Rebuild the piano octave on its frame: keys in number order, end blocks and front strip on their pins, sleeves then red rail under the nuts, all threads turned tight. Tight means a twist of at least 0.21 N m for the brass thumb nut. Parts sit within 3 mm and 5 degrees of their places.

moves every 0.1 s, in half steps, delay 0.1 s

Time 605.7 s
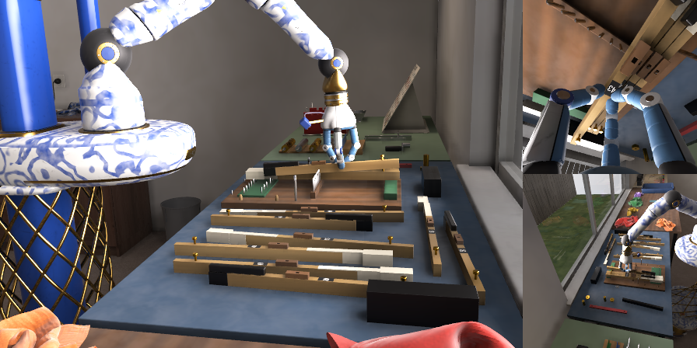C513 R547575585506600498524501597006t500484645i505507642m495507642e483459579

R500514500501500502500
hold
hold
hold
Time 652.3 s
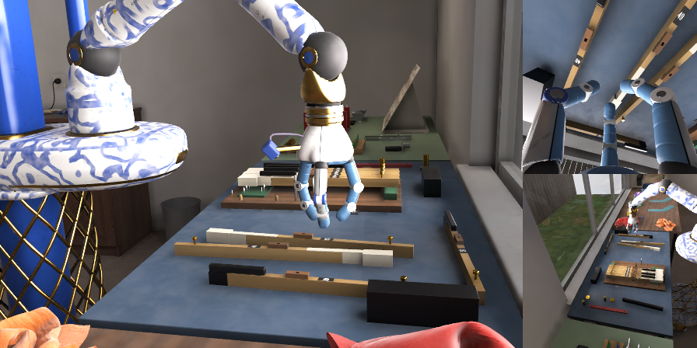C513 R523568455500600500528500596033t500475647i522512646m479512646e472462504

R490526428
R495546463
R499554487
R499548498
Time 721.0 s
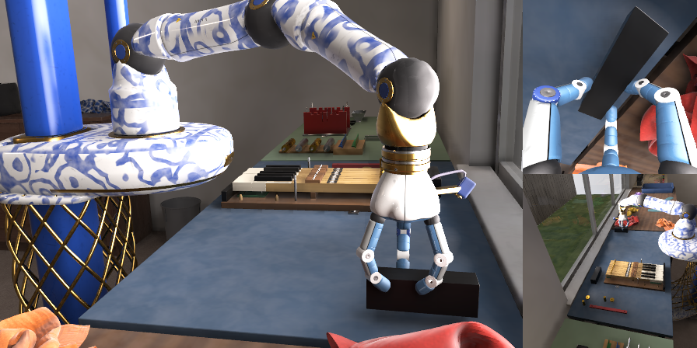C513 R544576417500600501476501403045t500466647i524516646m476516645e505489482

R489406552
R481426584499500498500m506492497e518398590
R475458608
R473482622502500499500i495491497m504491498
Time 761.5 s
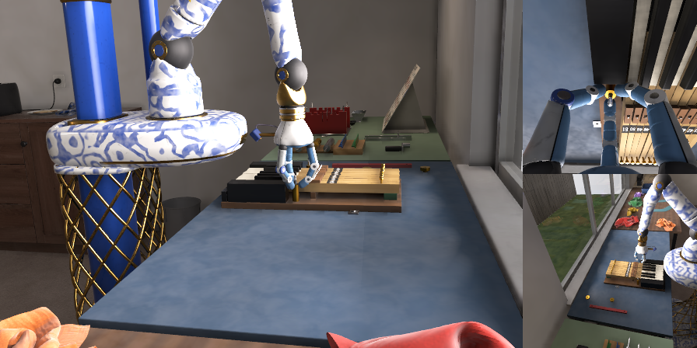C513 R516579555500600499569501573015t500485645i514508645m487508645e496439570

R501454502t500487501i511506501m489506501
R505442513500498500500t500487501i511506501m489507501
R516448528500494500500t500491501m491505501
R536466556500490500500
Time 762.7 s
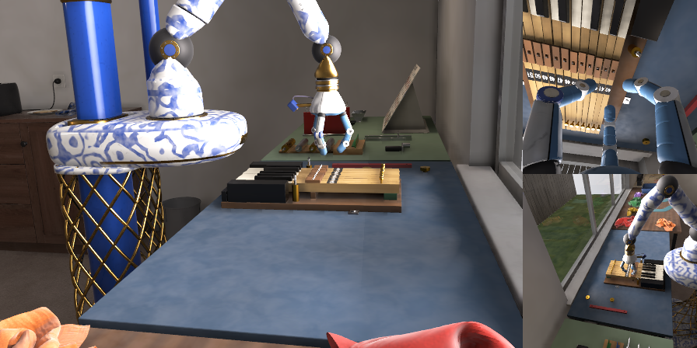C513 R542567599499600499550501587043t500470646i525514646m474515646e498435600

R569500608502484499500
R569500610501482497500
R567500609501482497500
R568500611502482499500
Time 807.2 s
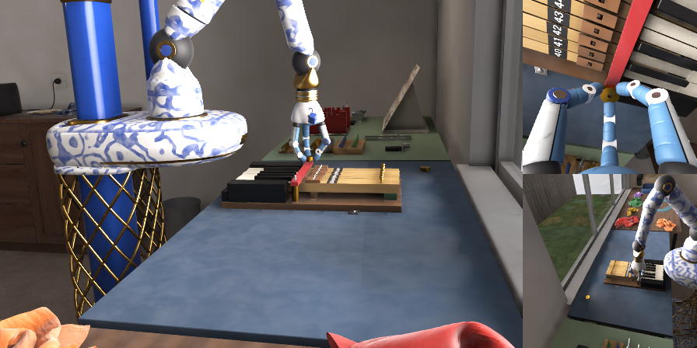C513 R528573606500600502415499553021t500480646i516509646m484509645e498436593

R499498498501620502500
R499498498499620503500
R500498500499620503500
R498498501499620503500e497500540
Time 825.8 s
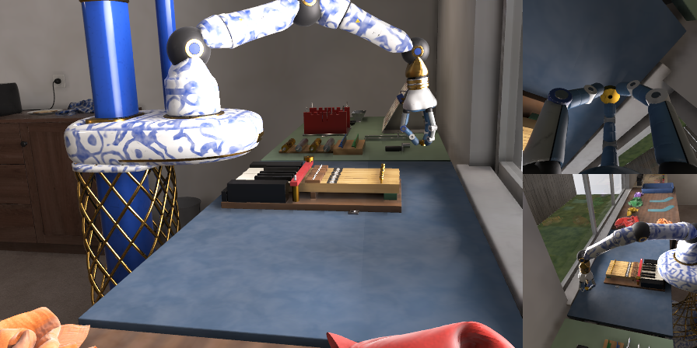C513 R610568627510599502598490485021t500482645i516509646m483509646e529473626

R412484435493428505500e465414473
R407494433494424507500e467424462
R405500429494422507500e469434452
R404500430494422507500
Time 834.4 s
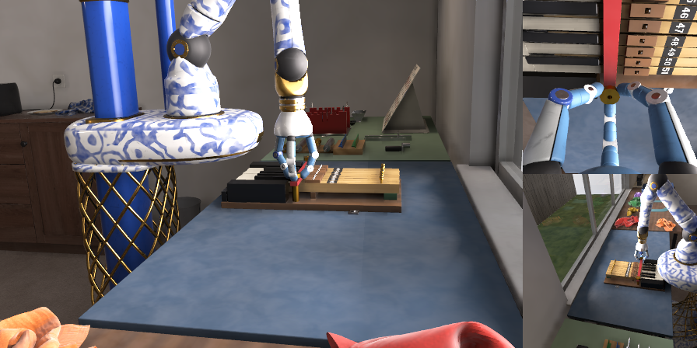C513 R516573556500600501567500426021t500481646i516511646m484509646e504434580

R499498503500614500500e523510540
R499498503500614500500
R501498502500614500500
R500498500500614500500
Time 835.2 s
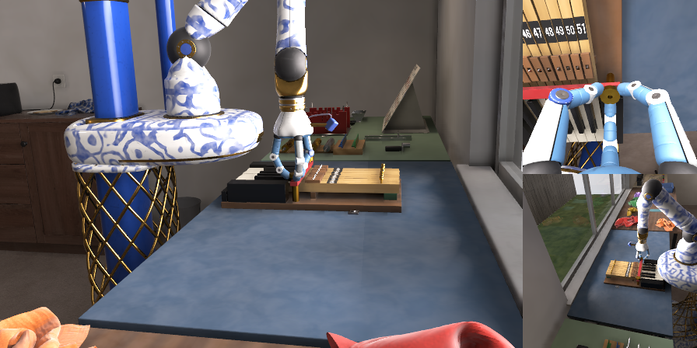C513 R516574556500600501420501441021t500482646i516511646m485510646e513439594

R500496500500614500500
R500498500500614500500
R501498502500616500500t499509496i488492494m511492494
R501496502500616500500t500503498i496497498m504497498
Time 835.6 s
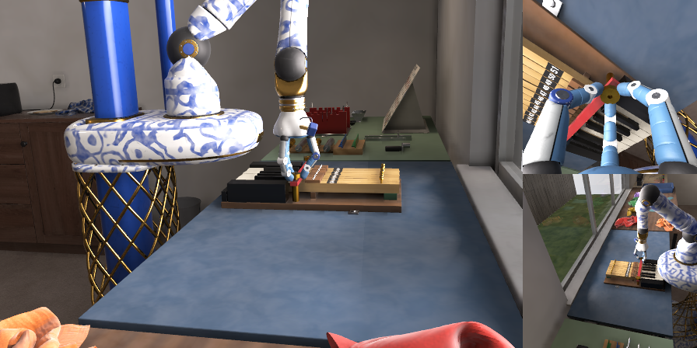C513 R516574556501600501402500520021t500482646i516511646m485510646e517443601

R500498500500606500500t500499500i500501500m499500500
R500498500500568500500t500499500i500501500m498500500
Rt500499500i500502500m497501500
Rt500498500i501501500
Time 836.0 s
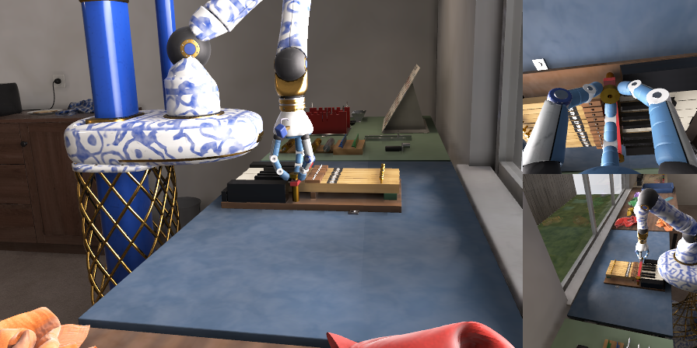C513 R516574556501600501438500579025t500480647i518511647m484511646e519446604

Rt500496499i503502499m497502500e503506507
Rm498501500
Rt500498500i502501500m498501500
R497500499500498500500t500497500i503501500m497501500
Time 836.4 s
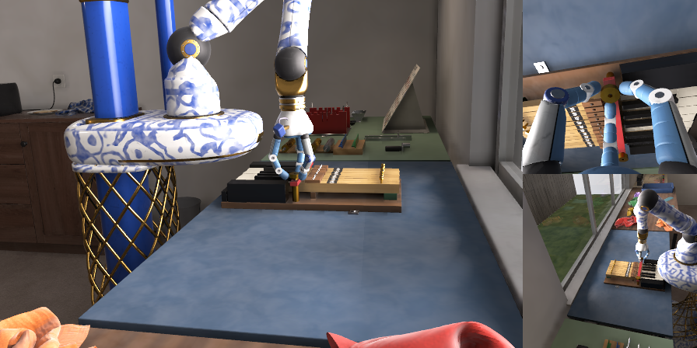C513 R517573556501600501440500580030t500476646i520513646m481512646e519447606

R500500500500482500500t500496500i503501500m495502500
R500498500500458500500t500497500
R500498500500426500500i502500500
R500500500500398500500
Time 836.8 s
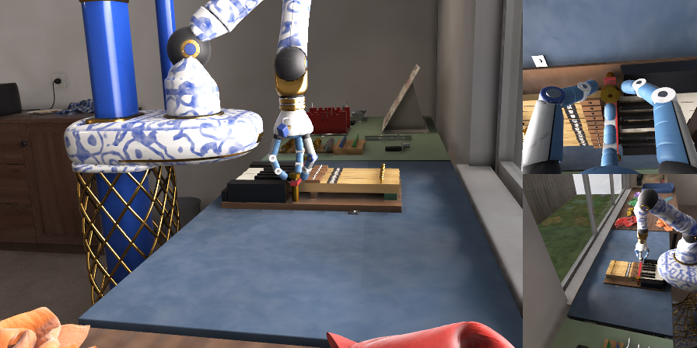C513 R516573556501600501429500570038t500473646i523514646m477514646e519446605

R500500500500384500500
R500500500500382500500
R500500500500382500500e486484478
R500500500500382500500
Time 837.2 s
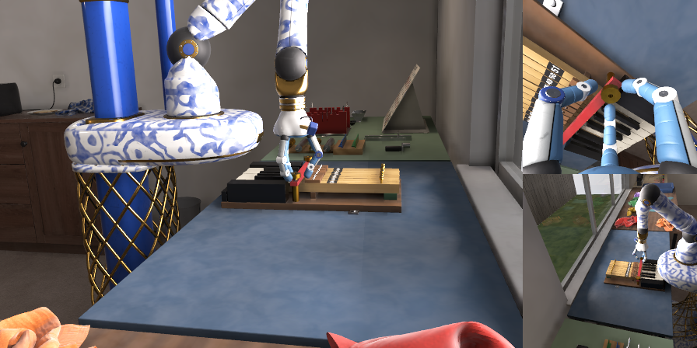C513 R516573556500600501400500499039t500472646i524514646m476514646e516442599

R500500500500382500500
R499498498500382500500
R497500499500382500500
R498500501500382500500
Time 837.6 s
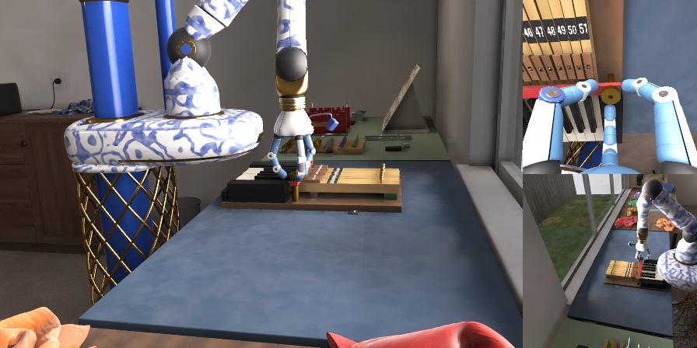C513 R516573556500600501435501424039t500472646i524514646m476514646e512439593

R500500500500382500500e481488471
R500498500500382500500
R500500500500382500500
R500500500500382500500
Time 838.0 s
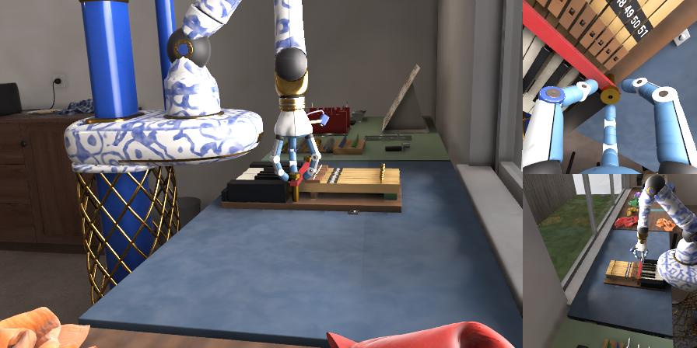C513 R516573556500600500515500401039t500472646i524514646m476514646e508436586

R500500500500382500500
R500500500500384500500
R500500500501382502500
R500500500501382502500
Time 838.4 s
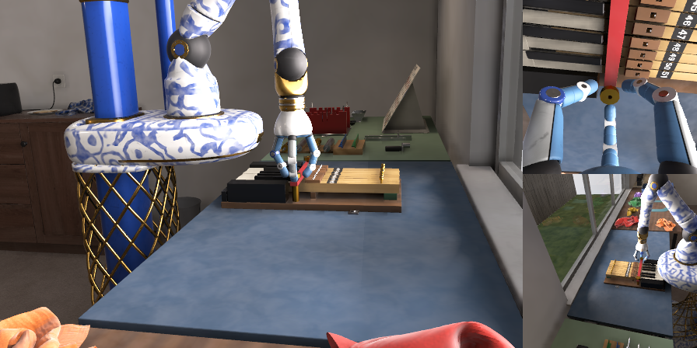C513 R516573556501600500585500447039t500472646i524514646m476514646e503434579

R500500500500384500500
R500500500500384500500
R500500500500384500500
R501500502500382500500
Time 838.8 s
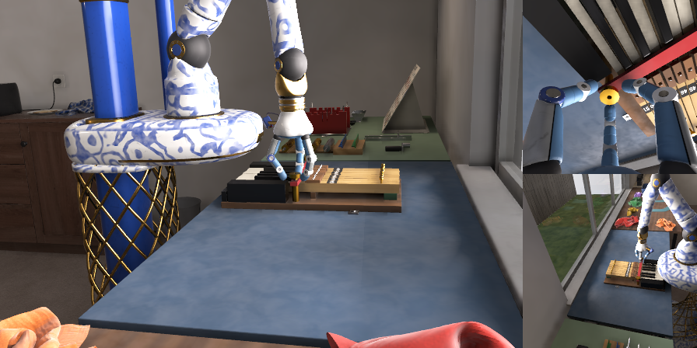C513 R516573556500600500595500530039t500472646i524514646m476514646e499433573

R500498500500382500500e488498481
R500498500500384500500
R500500500500384500500
R498500501500384500500t500502500i498499500m501499500
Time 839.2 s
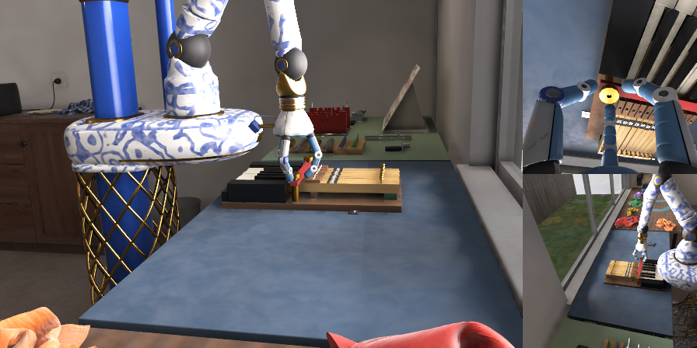C513 R516573556500600500540500592039t500472646i524514646m476514646e496433569

R498500501500384500500m502499500
R500500500500382500500t500506498i492496497m507496497
R500500500500382500500t500499500i500500501m499500500e486502482
R500500500500390500500t500504499i495497498m505497498
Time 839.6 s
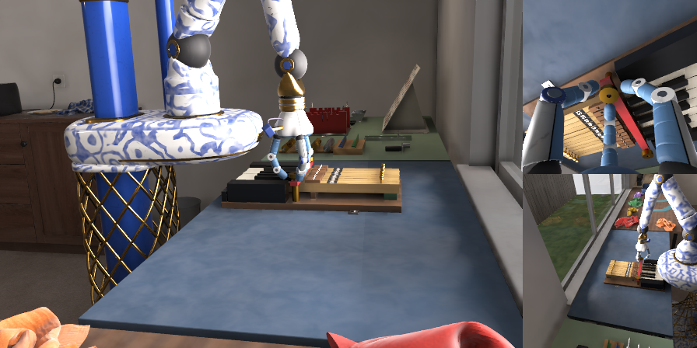C513 R516573556500600501457500590034t500475646i521512646m478513646e493433564

R501500502500430500500t500498502i503501502m498501502
R500500500t500502500i497498499m502499500
Rt500498501i503502501m498501502
hold
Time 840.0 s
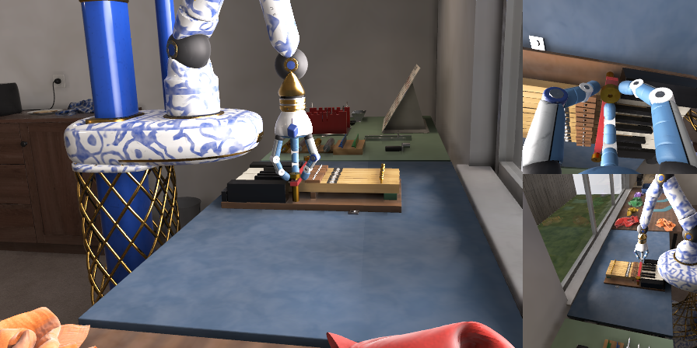C513 R516573556500600500417500556031t500476646i520511646m479512646e491433562

Rt500502501i499500501m501500501
Rt500508500i494497500m506497500
R500498500500502500500t500501500i499499500m502499500
R500498500500510500500t500505498i493496497m508495497
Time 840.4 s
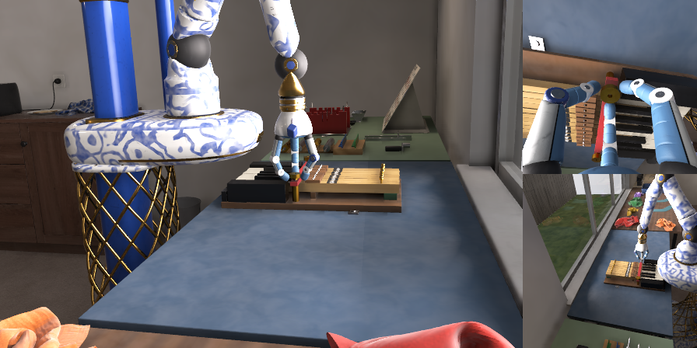C513 R516573556500600501418500557029t500478647i520512647m480512647e491433562

R500500500500524500500t500509495i488493494m512493494
R500500500500560500500t500511495i486492493m513492493
R500500500500598500500t500508497i489494495m507496496
R498498501500616500500t500508497m508495496
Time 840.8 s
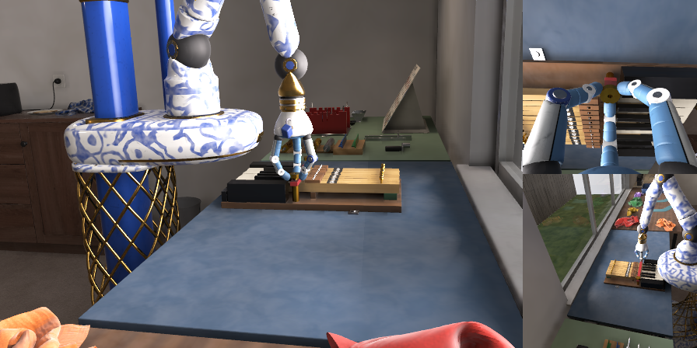C513 R516573556500600501432500573022t500480646i518510646m485509645e492433563

R498498501500618500500t500509496i488494494m510495495
R500498500500618500500t500511495i486493493m511494494
R500498500500620500500t500512495i486493493m512493494
R498498501501620502500
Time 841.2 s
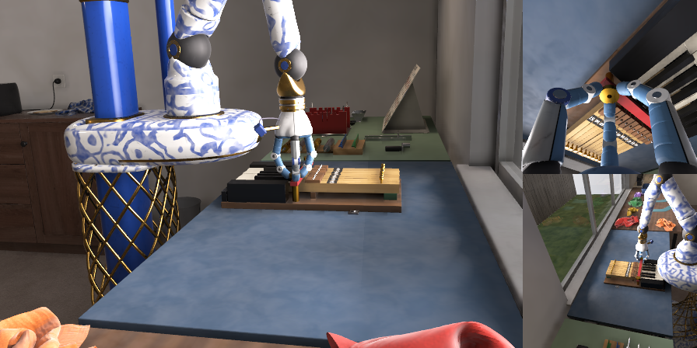C513 R516573556501600500510499599022t500480646i517509646m485508645e495433567

R498498501501620502500
R498498501500618500500e518500527
R498498501500618500500m513493493
R499498503500618500500
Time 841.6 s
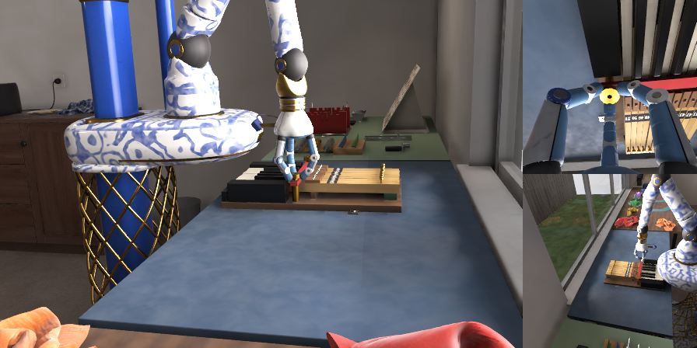C513 R516574556500600500583500556021t500480646i517509646m484509645e498433572

R499498503500620500500
R499498503500620500500
R499498503500618500500
R501498502502618499500
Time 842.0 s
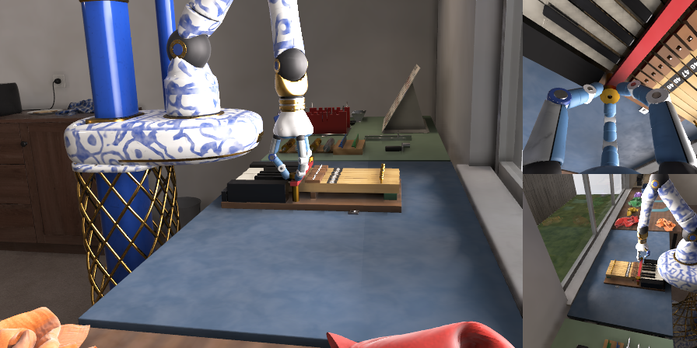C513 R516574556500600500596500473021t500481646i517510646m484509645e502433577

R501498502502618499500t500510495m514491492
R501498502500618500500e526510541
R501498502500620500500
R501498502500620500500
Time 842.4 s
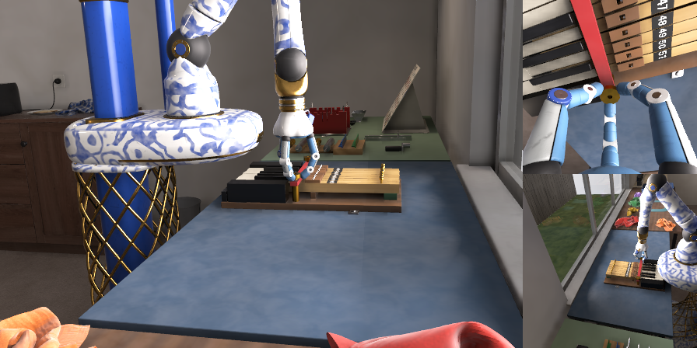C513 R516574556500600501542501409021t500481646i517510646m484509645e506435583

R500498500500618500500
R501498502500618500500
R501498502500620500500
R501498502500618500500i486494493
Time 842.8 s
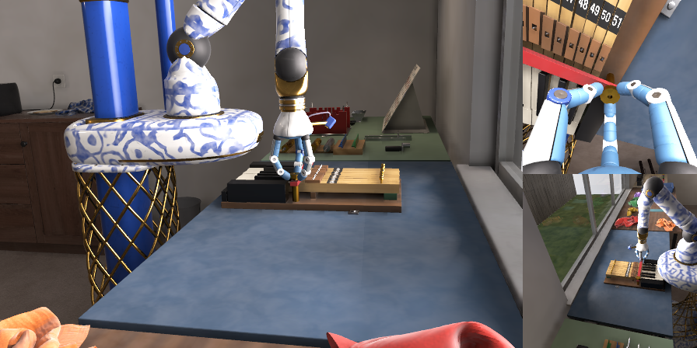C513 R516574556500600501457501410021t500481645i517510646m484509645e511438591

R501498502500618500500e521518539
R500498500500620500500
R500498500500620500500
R500498500500618500500
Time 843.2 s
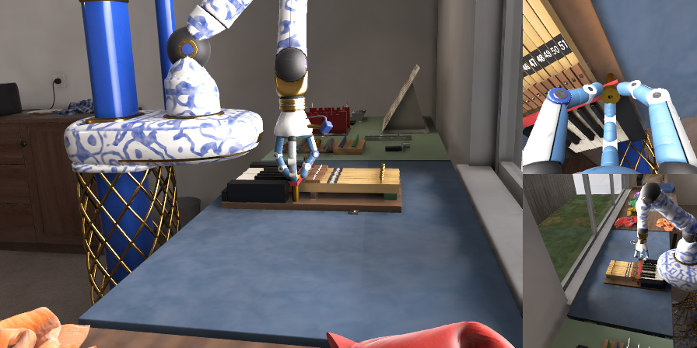C513 R516574556500600501403501474021t500481645i517510646m485509645e516442598

R500498500500620500500t500507497i489495495m510493494
R501498502500620500500t500502499i496498498m504498498
R501496502500612500500t500499500i501500500m499500500e514518529
R500498500500572500500t500499500i501501500m498501500
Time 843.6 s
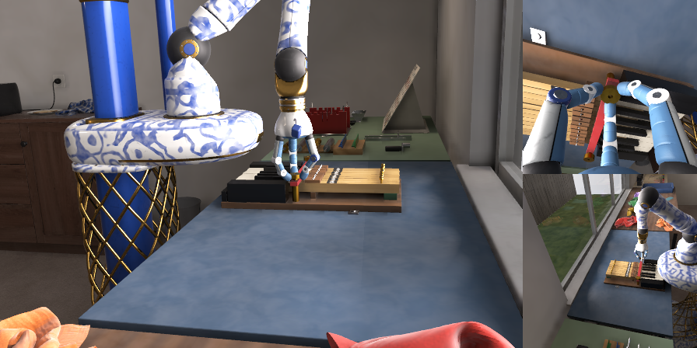C513 R516574556501600501418500557022t500481646i518510646m485510645e518445603

R500498500t500499500
Rt500498500i500502500m498501500
Ri500501499
R500500500500496500500i501501499m498501500
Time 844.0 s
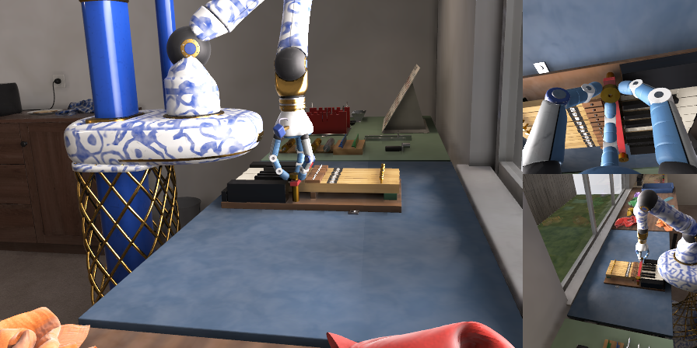C513 R516574556501600501440500580026t500479646i520511646m483511645e520447605

R500500500500480500500t500496500i504502500m495502501
R499500498500458500500t500495501m495502501
R499500498500426500500m495502501
R500500500500398500500
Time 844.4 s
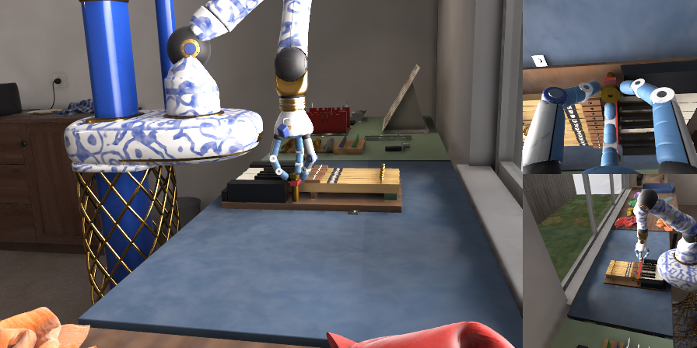C513 R517574556501600501429500570034t500475646i522513646m479512646e519446604

R500498500498386501500t500499500
R498498501498382501500t500499500i501500500
R498500501500380500500e486486478
R500500500501380502500
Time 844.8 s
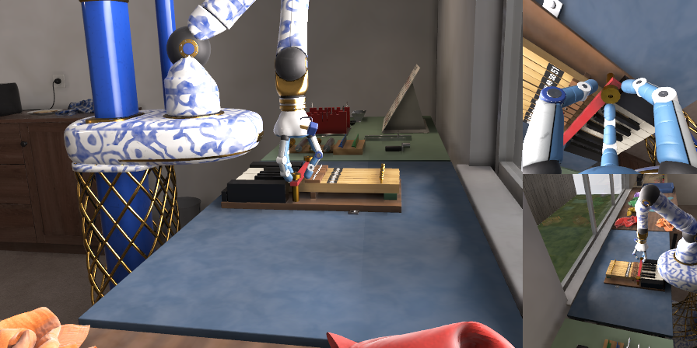C513 R516573556500600500400500499038t500473647i523514646m476514646e516442600

R500500500500382500500
R500500500500382500500
R499500498500382500500
R500500500500380500500
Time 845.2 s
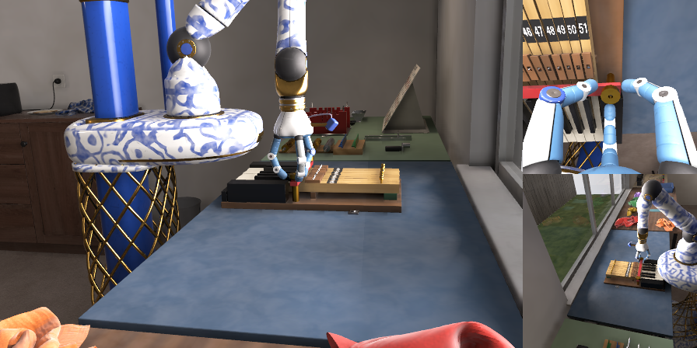C513 R516574556500600500436500424039t500472647i524514646m476514646e513439594

R500498500500380500500
R500498500501382502500
R500500500501382502500
R500500500502382499500e481492469
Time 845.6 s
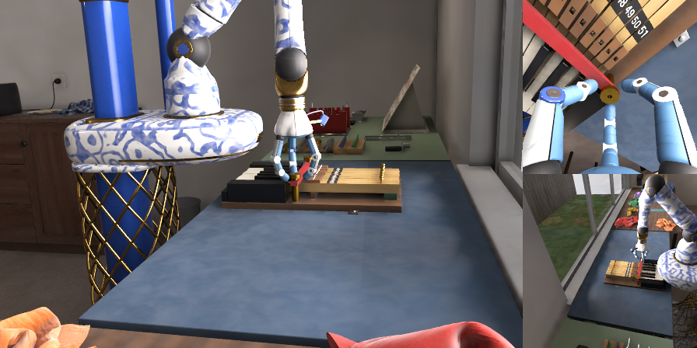C513 R516573556500600500517500401039t500472647i524514646m476514646e508436586

R498500501502382499500
R498500501500382500500
R500500500500382500500
R500500500500382500500
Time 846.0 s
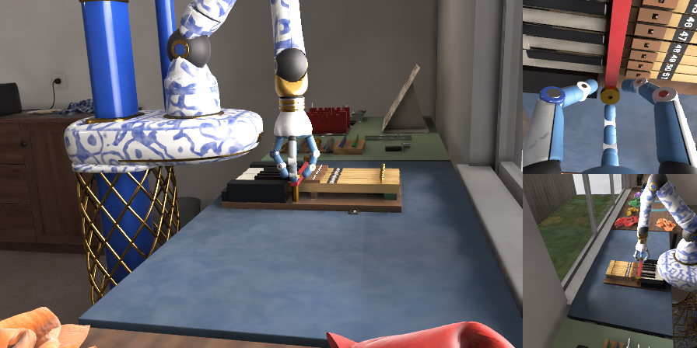C513 R516574556500600501586500449039t500472647i524514646m476514646e504434580

R500500500500382500500
R500500500500382500500
R500500500500382500500
R500500500500382500500
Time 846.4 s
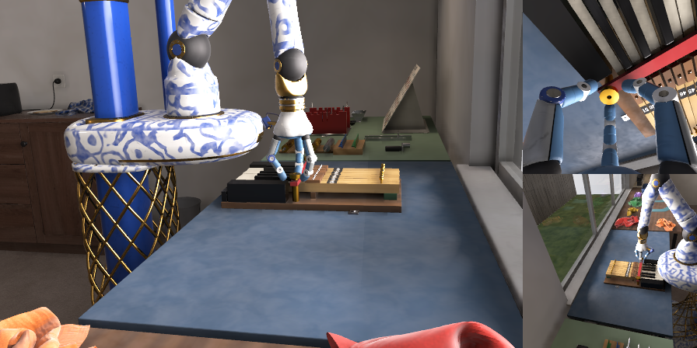C513 R516574556500600501595499532039t500472647i524514646m476514646e500433574

R500500500500382500500
R500498500500384500500
R500498500500382500500
R500500500500382500500t500502500i498499500m502499500
